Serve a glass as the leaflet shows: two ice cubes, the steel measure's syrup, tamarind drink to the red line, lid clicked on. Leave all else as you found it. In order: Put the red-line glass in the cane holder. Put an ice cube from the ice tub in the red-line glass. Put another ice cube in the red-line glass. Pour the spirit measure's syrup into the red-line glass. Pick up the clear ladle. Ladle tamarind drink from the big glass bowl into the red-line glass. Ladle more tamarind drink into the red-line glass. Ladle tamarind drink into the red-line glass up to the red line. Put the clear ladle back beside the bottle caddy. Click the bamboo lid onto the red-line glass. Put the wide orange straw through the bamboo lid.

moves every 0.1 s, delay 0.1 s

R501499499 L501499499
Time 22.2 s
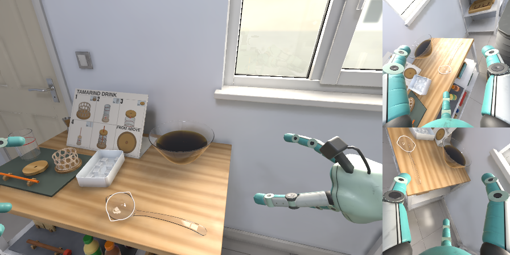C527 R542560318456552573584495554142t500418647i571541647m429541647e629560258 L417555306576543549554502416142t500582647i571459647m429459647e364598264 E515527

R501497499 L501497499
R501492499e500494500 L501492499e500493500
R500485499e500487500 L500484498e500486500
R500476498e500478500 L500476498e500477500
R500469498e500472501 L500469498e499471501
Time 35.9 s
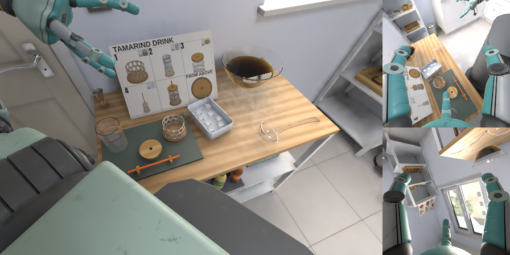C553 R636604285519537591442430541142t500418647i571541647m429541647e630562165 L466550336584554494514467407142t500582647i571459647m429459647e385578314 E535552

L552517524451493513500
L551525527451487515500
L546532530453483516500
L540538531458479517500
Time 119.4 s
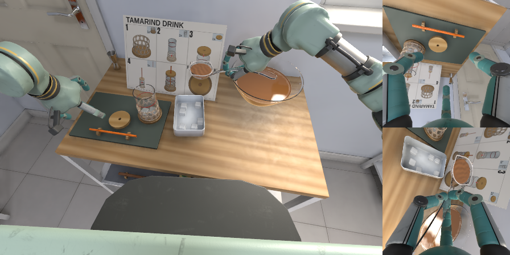C556 R528598370453580537528474593000t500495645i511507645m495503645e606572304 L418608342498591542416522451100t500558647i550471647m450471647e386500286 E503556

R445496491500491501500
R446496491501491501500
R446496492501491500500
R448496492502491500500
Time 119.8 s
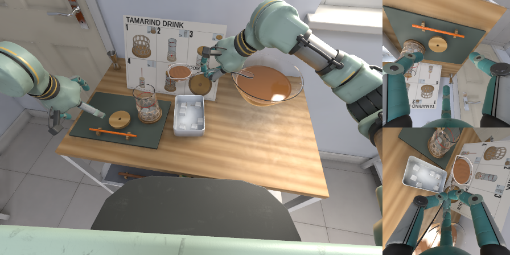C556 R510597367449580532518474595000t500495645i511507645m495503645e596571311 L418608342498591542416522451100t500558647i550471647m450471647e386500286 E503556

R450496492502492499500
R456497491504493498500e464502513
R463498490507494497500
R472498489510496496500
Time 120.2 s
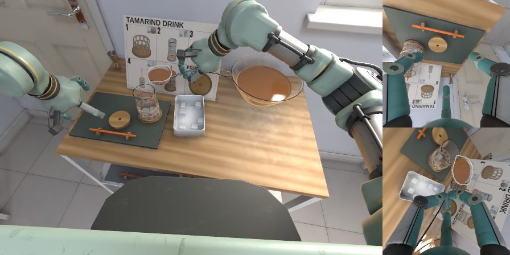C556 R494597365448580528509473596000t500495645i511507645m495503645e584570316 L418608342498591542416522451100t500558647i550471647m450471647e386500286 E503556

R480499489513497494500
R487499489515499493500
R491500489516499493500
R494500490515500493500
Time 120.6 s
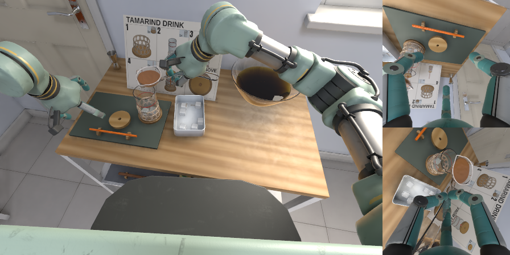C556 R487597363452580536504461592000t500495645i511507645m495503645e578571318 L418608342498591542416522451100t500558647i550471647m450471647e386500286 E503556

R496500490515500493500
R497500490514500493500
R497500491514500493500
R497500491513500494500
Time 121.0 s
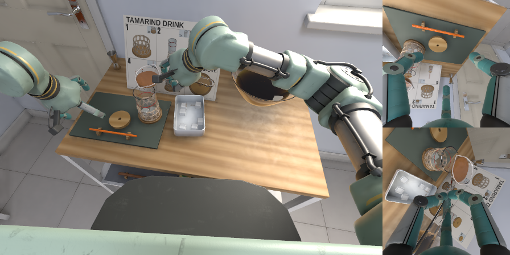C556 R485597360458577548500446584000t500495645i511506645m495503645e576571318 L418608342498591542416522451100t500558647i550471647m450471647e386500286 E503556

R497500492513500494500
R497501491512500494500
R497501491512500494500
R498501491513500494500
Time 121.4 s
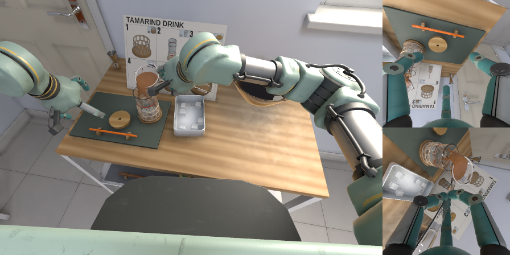C556 R484598358463572559495436576000t500495645i511506645m495503645e573571319 L418608342498591542416522451100t500558647i550471647m450471647e386500286 E503556

R498501491513500494500
R497502491513500494500
R497502491513500493500
R496502490513500493500
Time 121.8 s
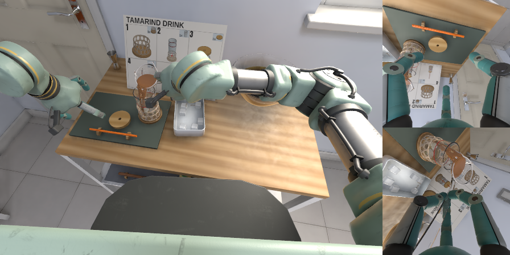C556 R483599356468566568490426567000t500495645i511506645m495503645e570573319 L418608342498591542416522451100t500558647i550471647m450471647e386500286 E503556

R496502490514500493500
R496502489515500493500
R496502489516500492500
R496502488516500492500
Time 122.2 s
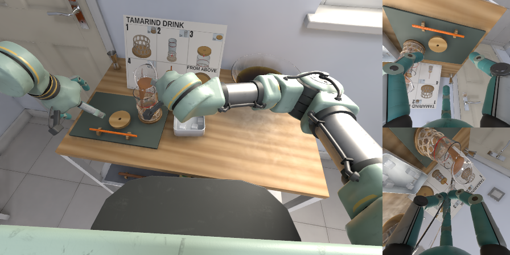C556 R481600354473558577484418556000t500495645i511506645m495503645e566576319 L418608342498591542416522451100t500558647i550471647m450471647e386500286 E503556

R495502487517500491500
R495504487517500491500
R495504487518500491500
R495504487518500491500e482514495
